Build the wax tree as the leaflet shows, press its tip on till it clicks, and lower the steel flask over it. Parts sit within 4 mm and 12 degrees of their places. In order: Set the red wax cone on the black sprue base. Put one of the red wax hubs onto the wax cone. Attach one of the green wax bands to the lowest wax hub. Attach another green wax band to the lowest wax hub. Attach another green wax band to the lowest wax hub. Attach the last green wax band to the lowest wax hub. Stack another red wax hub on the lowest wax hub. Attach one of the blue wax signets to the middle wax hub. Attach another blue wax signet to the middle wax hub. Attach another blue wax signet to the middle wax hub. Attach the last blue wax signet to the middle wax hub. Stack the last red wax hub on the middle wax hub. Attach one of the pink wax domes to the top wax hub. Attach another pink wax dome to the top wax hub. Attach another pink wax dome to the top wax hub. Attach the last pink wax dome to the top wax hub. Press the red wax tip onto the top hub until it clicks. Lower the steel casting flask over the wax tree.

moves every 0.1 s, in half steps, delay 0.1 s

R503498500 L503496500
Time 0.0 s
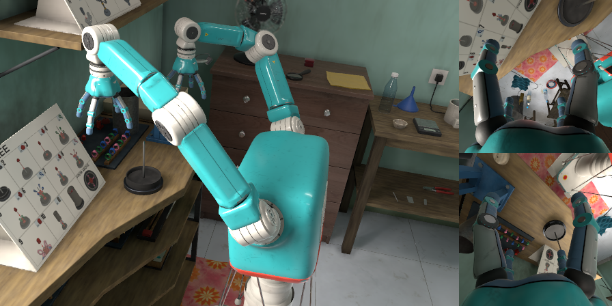C530 R470649605501600500473500404126t500427623i572500623m500572623r428500623e534611634 L426635512500600500527500596126t500573623i573500623m500427623r427500623e478610470

R504500495496498502500
R504502488490496503500
R508504476476492505500 L504498498e496502492
R510506463461486508500 L508498496e495502486
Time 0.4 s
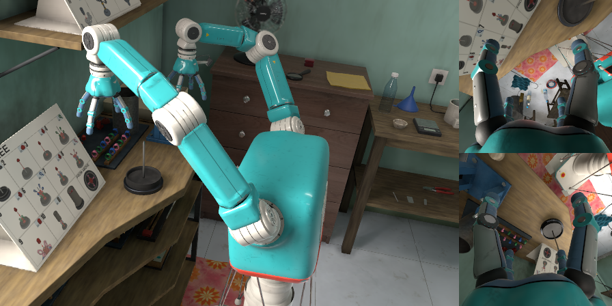C530 R471650602499600491476491403126t500427623i572500623m500572623r428500623e535613637 L426635512500600500527500596126t500573623i573500623m500427623r427500623e478610470

R516500445444484515500 L509496494e498500486
R524488428429484522500 L512494494500498497500e501496488
R526468425421488526500 L515494494e504494488
R524448428417494528500 L515496494e507494488
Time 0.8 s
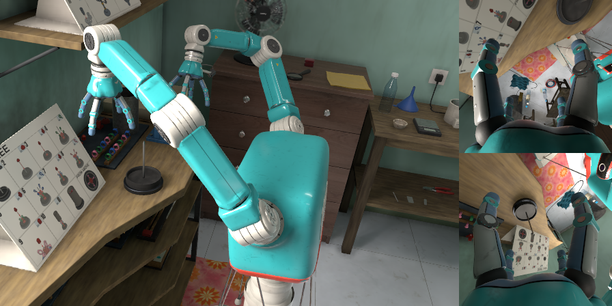C530 R474648587488582444491443418126t500427623i572500623m500572623r428500623e543621650 L429635511501600500526500596126t500573623i573500623m500427623r427500623e478609467

R519430442415504526500 L514496495501500498500e507494488
R511414458415514526500 L515496494
R502408484419524524500 L516496492
R492406507421534518500 L516496492
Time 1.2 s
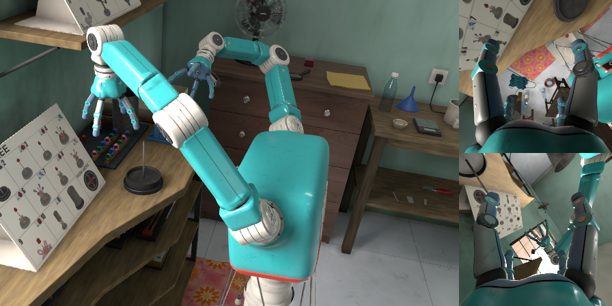C530 R476629577468530410502405467126t500427623i572500623m500572623r428500623e553632660 L431634509502600500526499596126t500573623i573500623m500427623r427500623e480608464

R481416536427546510500 L516494492500500497500
R470432560433556502500 L518494493
R472458564448550496500 L515496494
R480484553468536493500 L511496496
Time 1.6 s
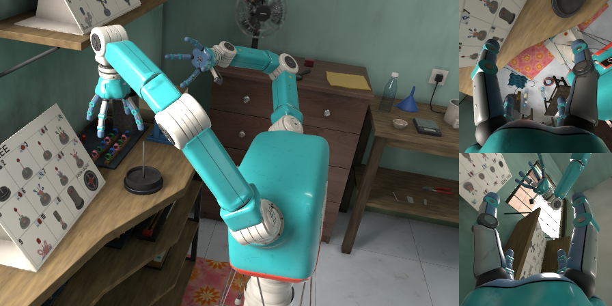C530 R470615586439490422503401511126t500427623i572500623m500572623r428500623e561639664 L434634508503600500527499596126t500573623i573500623m500427623r427500623e481607462

R484498541482528491500 L508496496
R484502538484526491500 L508496496
R485500536484524491500 L508496496
R485502536484524491500 L507496498
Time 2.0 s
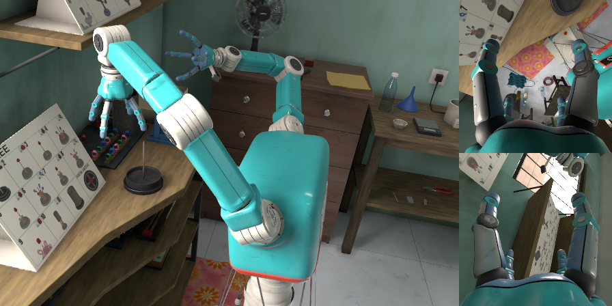C530 R465615597421483441500404528126t500427623i572500623m500572623r428500623e568640664 L436634507503600500526499596126t500573623i573500623m500427623r427500623e482606459

R490508530488520489500 L507496498
R495512526491516488500 L507496498
R496514525493516490500 L507496498e496504492
R495518524494516488500
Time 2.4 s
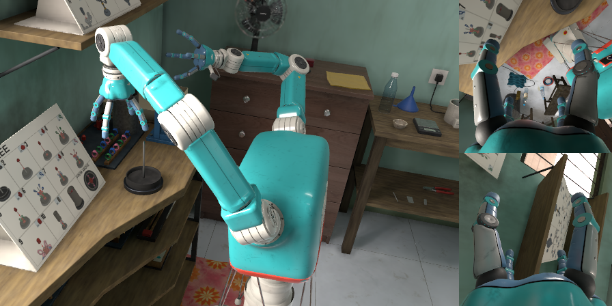C530 R463618604413485454497407536126t500427623i572500623m500572623r428500623e572638663 L437633507503600500527499596126t500573623i573500623m500427623r427500623e482606458

R495520524497514488500 L504498498
R495518524497514488500 L507496498
R496516522494514488500 L507496498
R496514522494514488500 L505496496
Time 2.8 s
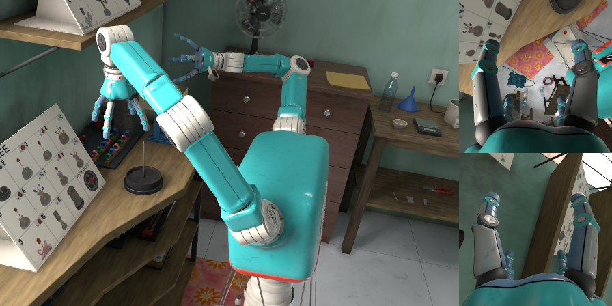C530 R462622609407492464492409540126t500427623i572500623m500572623r428500623e573640663 L438633506503600500526499596126t500573623i573500623m500427623r427500623e482606457

R497526530495518484500 L505496496
R501560548494528465500 L511496496
R510594560494536445500e503526510 L516494495
R525612556496536435500e501522508 L518494493
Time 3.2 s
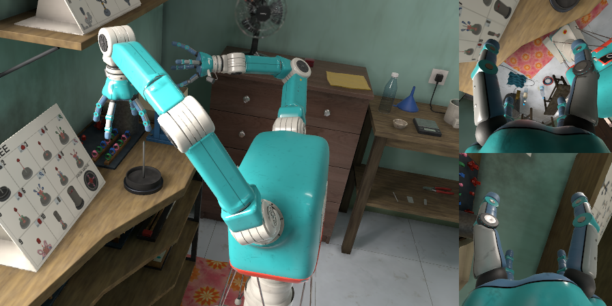C530 R462636619403515483478414547126t500427623i572500623m500572623r428500623e574644664 L440633506503600500526499596126t500573623i573500623m500427623r427500623e483605456

R543622550500530427500e502512504 L515494494500500503500
R560614533504522425500 L515494494
R577606520506514422500 L516494492
R592594511506504419500 L516494492
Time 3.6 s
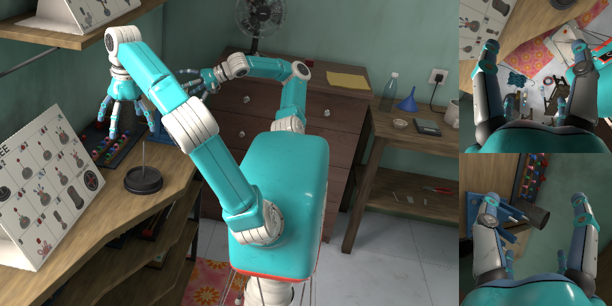C530 R475663628424565499444436552126t500427623i572500623m500572623r428500623e575645665 L443632504502600500527500596126t500573623i573500623m500427623r427500623e486604452

R603582502506496415500 L516494492499500502500
R614560495506488415500 L518494493500502503500
R617538490504482418500 L516494492e500504480
R602516491503480430500 L513496492e493506482
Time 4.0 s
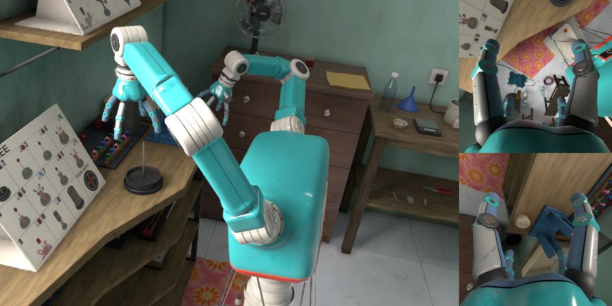C530 R500678627477597498412480543126t500427623i572500623m500572623r428500623e572643665 L446631503501600500527500596126t500573623i573500623m500427623r427500623e487604449

R576500495502482447500 L509496494499500502500e497504488
R550494497501486466500 L507496498
R528494499500492480500 L506496499
R513496500500496490500
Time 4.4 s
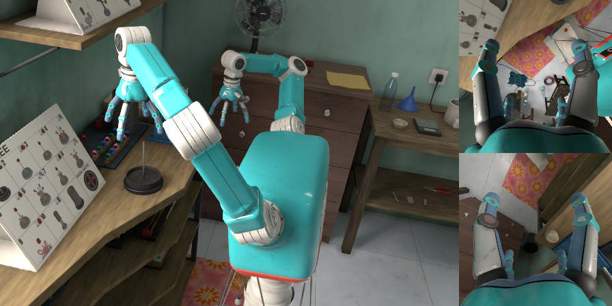C530 R513678626506600498406506533126t500427623i572500623m500572623r428500623e570640664 L448631502500600500527500596126t500573623i573500623m500427623r427500623e487605447

hold
hold
hold
hold
hold
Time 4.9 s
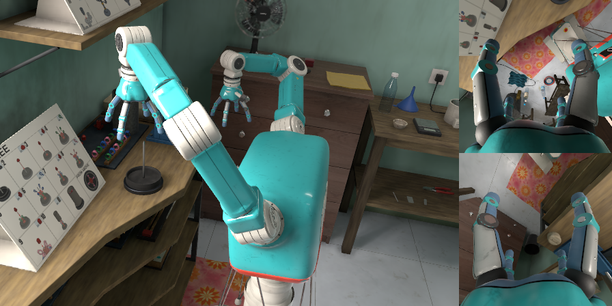C530 R513678626508600498406508532126t500427623i572500623m500572623r428500623e570640664 L448631502500600500527500596126t500573623i573500623m500427623r427500623e487605447

R501496498 L504496498
hold
L503496500
hold
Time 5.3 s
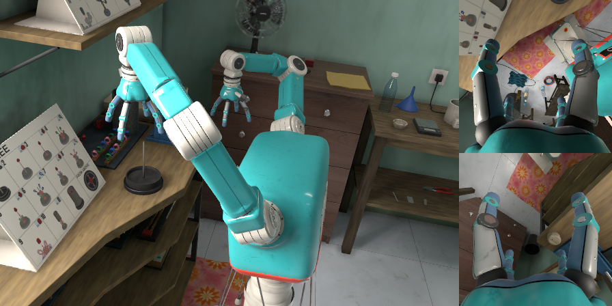C530 R513678626507600498406508532126t500427623i572500623m500572623r428500623e570640664 L448631502500600500527500596126t500573623i573500623m500427623r427500623e487604447

hold
R503496500 L501496498
R503486500e496500505 L503486500e480506493
R503472500e494488505 L506470499e464504488
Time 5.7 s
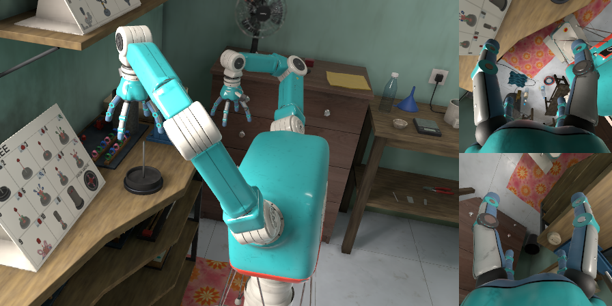C530 R514677626507600498406508532126t500427623i572500623m500572623r428500623e570640664 L448631502500600499527501596126t500573623i573500623m500427623r427500623e487604447

R501460498e495474504 L502456497e463494490
R503446500e493464502 L502446497e468486499
R503442500e494462501 L503444500e478478506
R501452498e496464502 L502452501e492470504
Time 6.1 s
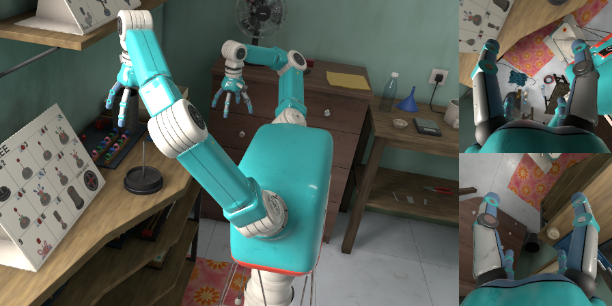C530 R514666626507600498406508532126t500427623i572500623m500572623r428500623e568633665 L448619501500600500527500596126t500573623i573500623m500427623r427500623e479602446

R501458498e496466502 L500458500e500464500
R500456500e496466502 L500456500e504460501
R500458500e496466502 L500460500e504460501
R500462500e495470504 L500462500e503462500
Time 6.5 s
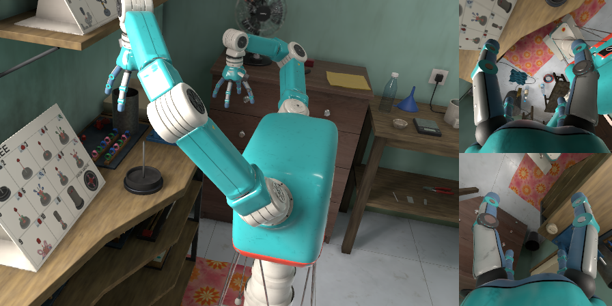C530 R514657626507600498406508532126t500427623i572500623m500572623r428500623e567625665 L448610502500600500527500596126t500573623i573500623m500427623r427500623e479593447

R500468500e496474505 L500468500e501462496
R500480500e496484505 L500480500e499474494
Re495498504 L500494500
hold
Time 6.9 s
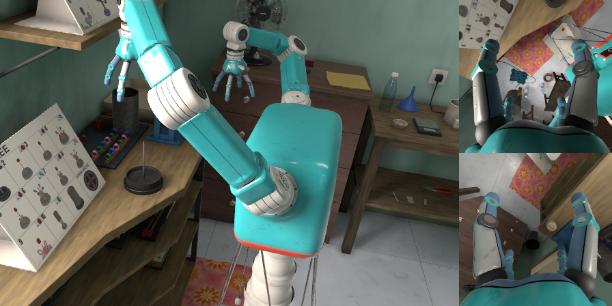C530 R514653626507600498406508532126t500427623i572500623m500572623r428500623e566622666 L448606502500600500528500596126t500573623i573500623m500427623r427500623e479588446

hold
hold
hold
B500500502
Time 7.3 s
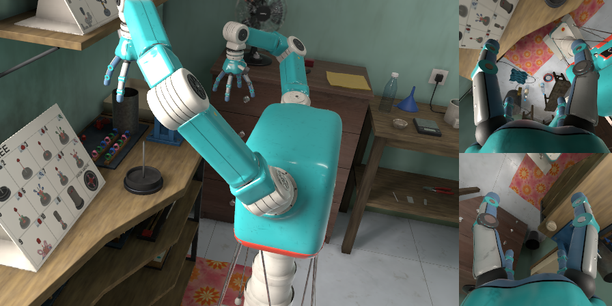C530 R514653626507600498406508532126t500427623i572500623m500572623r428500623e566622666 L448606502500600500528500596126t500573623i573500623m500427623r427500623e479588446

B499500508
B498500518
B497500529
B496501538
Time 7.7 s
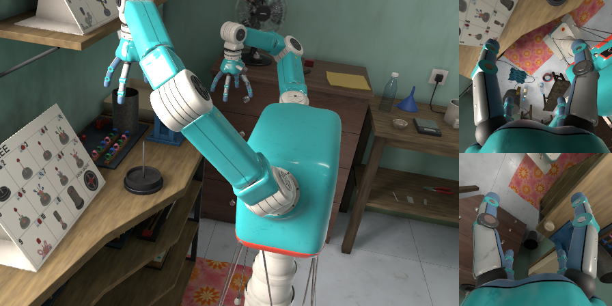C530 R511653625508600498405508529126t500427623i572500623m500572623r428500623e563622666 L449606498500600500524500597126t500573623i573500623m500427623r427500623e481588445

R498498499 B495502546
L500498497500498500500 B494503554
B493504561
B493506568
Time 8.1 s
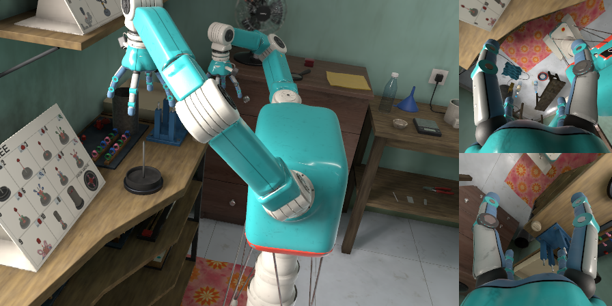C530 R499653618508600499402508516126t500427623i572500623m500572623r428500623e547622666 L456606484500600500510500599126t500573623i573500623m500427623r427500623e494588436

B492508575
B492509582
R501498498 B492511588
L501496498 B492513589
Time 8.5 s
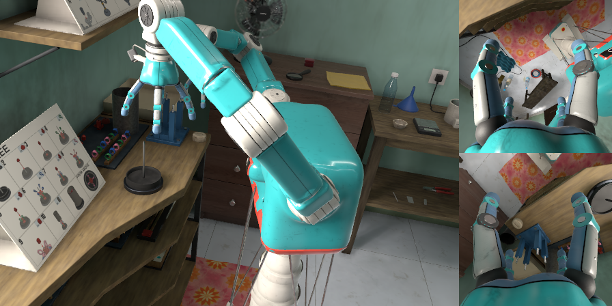C530 R483653603508600501401508493126t500427623i572500623m500572623r428500623e516622661 L472606463500600500487500599126t500573623i573500623m500427623r427500623e521588424

B492515592
B493517596
L501498498 B494519595
B495521594
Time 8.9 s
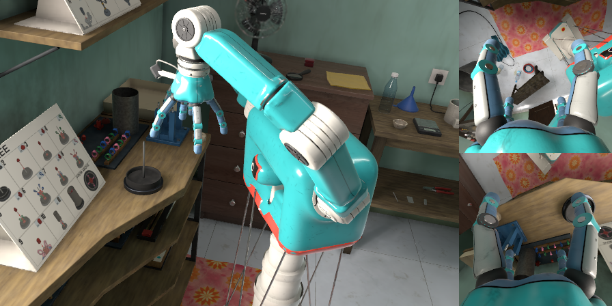C530 R471653586507600503405508471126t500427623i572500623m500572623r428500623e490622649 L491606446500600500466500594126t500573623i573500623m500427623r427500623e548588420

B495523590
B497526581
B497528573
B497530562
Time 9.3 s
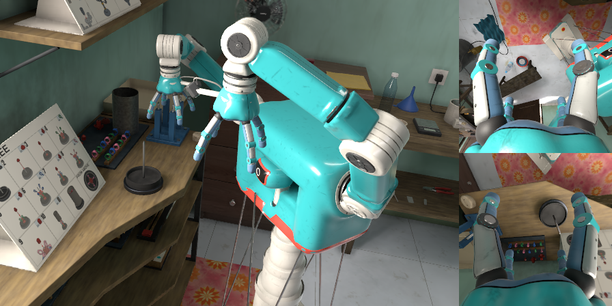C530 R461653565506600504413508451126t500427623i572500623m500572623r428500623e466622631 L511606433500600500446500584126t500573623i573500623m500427623r427500623e573588420

B497531553
B498533546
L500498500 B498535535
R500498500 B499536523
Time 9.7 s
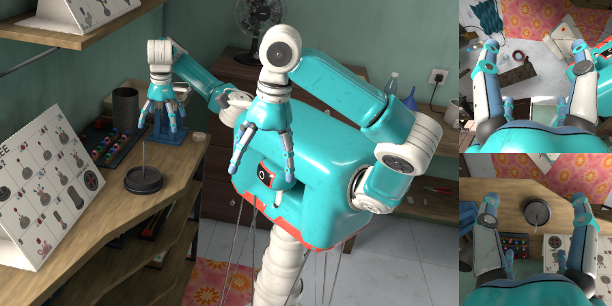C530 R457653552506600505420508441126t500427623i572500623m500572623r428500623e454622619 L523606428500600500436500577126t500573623i573500623m500427623r427500623e586588423

B499537515
R503496502 L502496501
L497500500
L500496503500502500500
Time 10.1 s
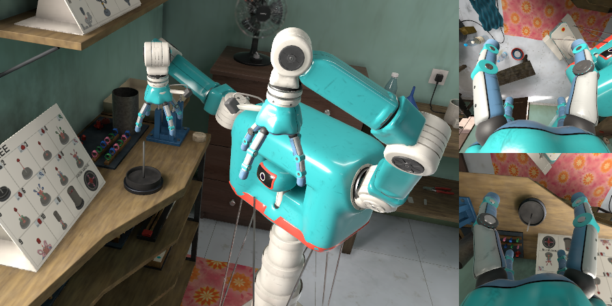C530 R456653550506600505422508438126t500427623i572500623m500572623r428500623e451622615 L526606427500600500433500575126t500573623i573500623m500427623r427500623e589588424

hold
L502498501
hold
hold
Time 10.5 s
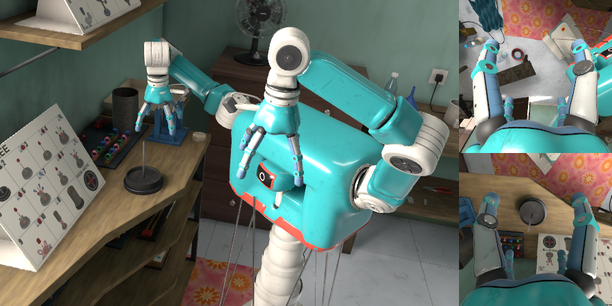C530 R457653550506600505422508438126t500427623i572500623m500572623r428500623e452622616 L525606427500600500434500575126t500573623i573500623m500427623r427500623e588588423

hold
hold
hold
R496500512500502500500t500505500i495500500m500495500r505500500 B500500500
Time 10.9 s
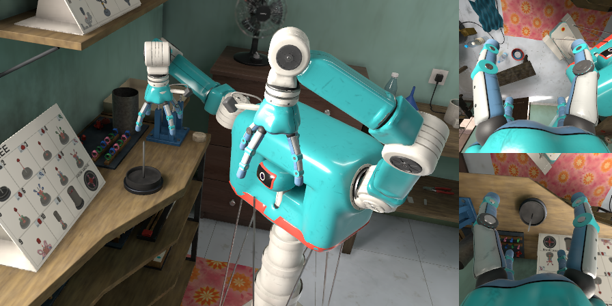C530 R457653550506600505422508438126t500427623i572500623m500572623r428500623e451622616 L525606427500600500434500576126t500573623i573500623m500427623r427500623e588588423

R491504526500506500500
R478512546499516502500t500505500i496500500m500496500r504500500
R469518564499528504500t500502501i497500501m500497501r503500501 L505496504
R460526580499536504500t500512502i482500503m500482503r518500503 L506496502
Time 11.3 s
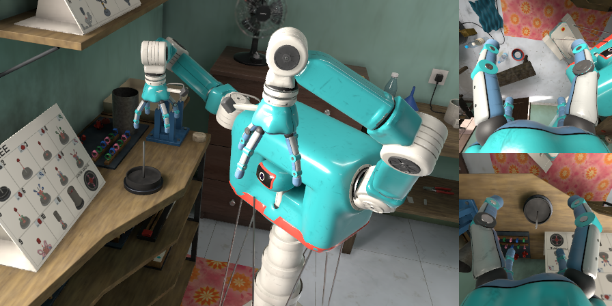C530 R452656560505600504414506449120t500433624i567500624m500567624r433500624e459623626 L525606428500600500435500576126t500573623i573500623m500427623r427500623e588588423

R451532588499540504500t500502501i495500501m500495501r505500501
R448530596498544506500t500511502i482500502m500482502r518500502
R450526600498544506500t500495498i508500497m500508497r492500497
R452524601498544506500e570498537
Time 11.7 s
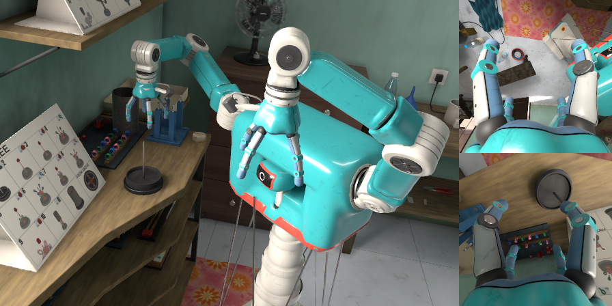C530 R442662577503600502403503475099t500441626i554500626m500554626r446500626e473622637 L525606427500600500435500576126t500573623i573500623m500427623r427500623e588588423

R449522602499546504500i512500497m500512497r488500497e558500529 L499498502
R447512600498544503500e544498518
R444504601499542502500e527496510
R444500601500542503500e515496504
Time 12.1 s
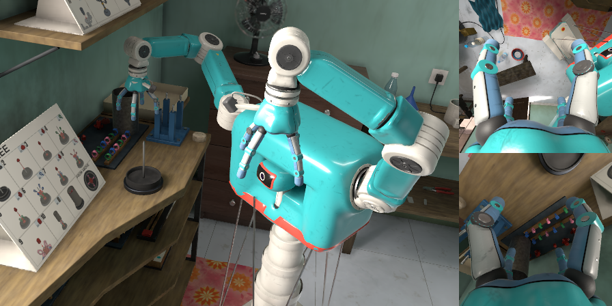C530 R429666602501600500401501512117t500435623i565500623m500565623r435500623e487621644 L525606427500600500434500576126t500573623i573500623m500427623r427500623e588588423

R447496600502546501500e506496499
R450492600502550501500e497498498
R453490602500556500500
R461490606500562500500
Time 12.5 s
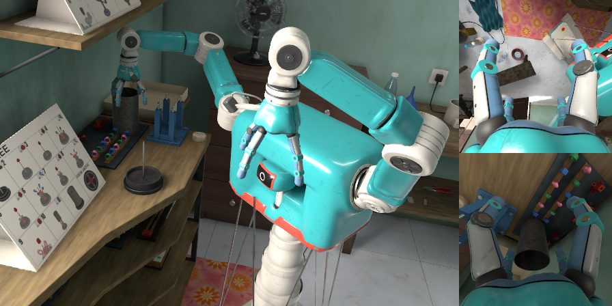C530 R419666622500600500410500544118t500434623i566500623m500566623r434500623e487620644 L525606427500600500434500576126t500573623i573500623m500427623r427500623e588588423

R467488600502564501500
R474488588502562501500
R480490573502554501500
R490498547502536501500
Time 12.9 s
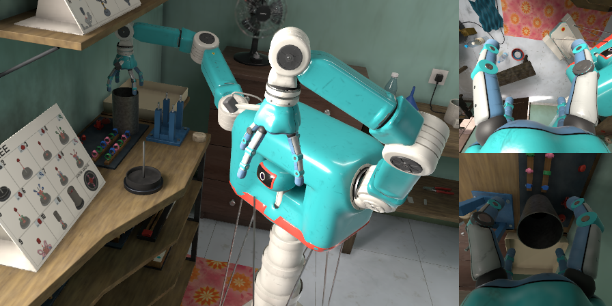C530 R411663645500600500444500583118t500434623i566500623m500566623r434500623e483620642 L525606427500600500434500576126t500573623i573500623m500427623r427500623e588588423

R496504525500520500500
R500502510500508500500
hold
R500498500
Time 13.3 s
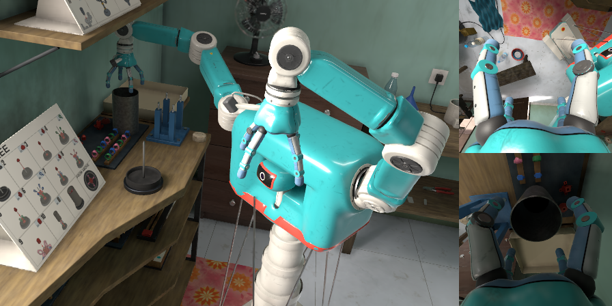C530 R411664648500600500452500588118t500434623i566500623m500566623r434500623e482620641 L525606427500600500434500575126t500573623i573500623m500427623r427500623e588588423

hold
hold
hold
hold
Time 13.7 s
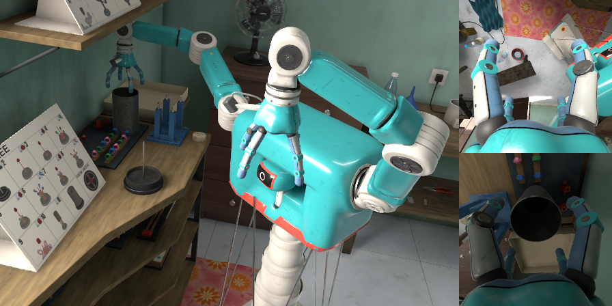C530 R411664648500600500452500587118t500434623i566500623m500566623r434500623e482620641 L525606427500600500434500575126t500573623i573500623m500427623r427500623e588588423

R500510500t500504501i496500501m500496501r504500501
R500524500t500510501i487500502m500487502r513500502
R502538501t500504500i495500501m500495501r505500501
R500544503t500508501i488500502m500488502r512500502
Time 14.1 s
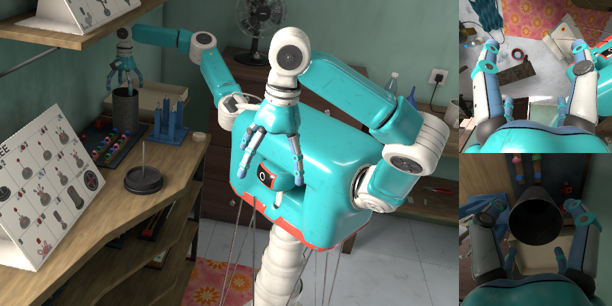C530 R411668648500600500451500587105t500441624i559500624m500559624r441500624e482620641 L525606427500600500434500576126t500573623i573500623m500427623r427500623e588588423

R502540501t500496500i505500499m500505499r495500499
R500528500t500496499
R500514500i508500498m500507498r493500498
Ri504500499
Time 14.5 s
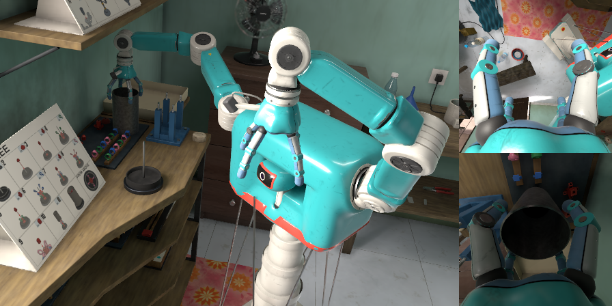C530 R411676648500600500451500587110t500438623i562500624m500562624r439500624e482621642 L525606427500600500434500576126t500573623i573500623m500427623r427500623e588588423

R502498501
Ri500500499r500500499
Rt500507500i496500500m500496500r504500500
Ri495500500m500495500r506500500
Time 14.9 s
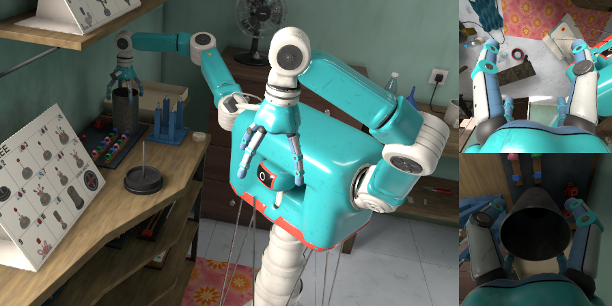C530 R411677648500600500451500587110t500439623i562500623m500562623r438500623e482621642 L525606427500600500434500575126t500573623i573500623m500427623r427500623e588588423

Rt500504500i494500500m500494500r506500500
Rt500501500i495500500m500494500r506500500
Ri495500500m500494500r506500500
Rt500501500i495500500m500494500r501500500
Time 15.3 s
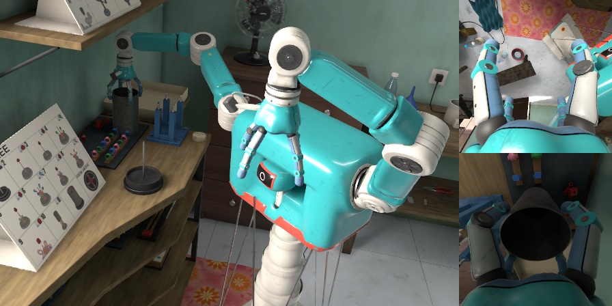C530 R411676648500600500451500587099t500444623i556500623m500556623r444500623e483621642 L525606427500600500434500575126t500573623i573500623m500427623r427500623e588588423

Rt500502500i499500500m500499500
hold
Rt500509500i484500500m500484500r518500500
Rt500520500i468500497m500467497r533500497
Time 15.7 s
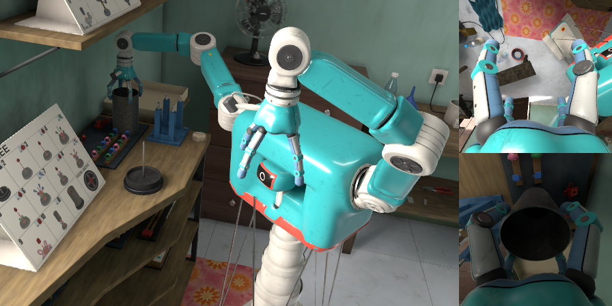C530 R411676648500600500452500587098t500444623i556500623m500556623r444500623e482621642 L525606427500600500434500575126t500573623i573500623m500427623r427500623e588588423

Rt500528497i457500491m500456491r544500491
hold
Rm500458491r542500491
hold
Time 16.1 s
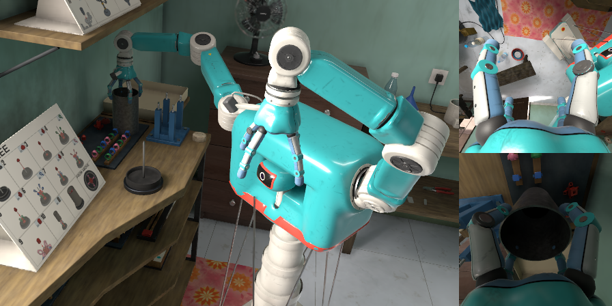C530 R411676648500600500452500588094t500446623i553500623m500554623r446500623e482621642 L525606427500600500434500575126t500573623i573500623m500427623r427500623e588588423

hold
R500490500
R502484501
R504482511
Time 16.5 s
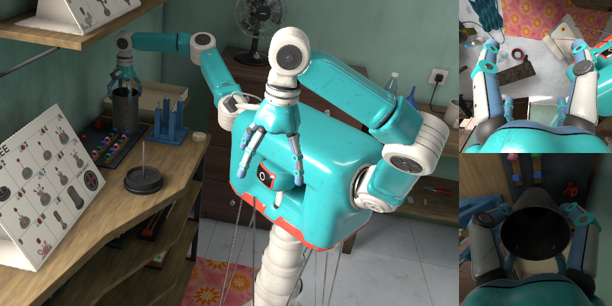C530 R410676648500600500452500587094t500446623i553500623m500554623r446500623e482621642 L525606428500600500434500575126t500573623i573500623m500427623r427500623e588588423

R509480522
R510484527
R508486529
R508490523
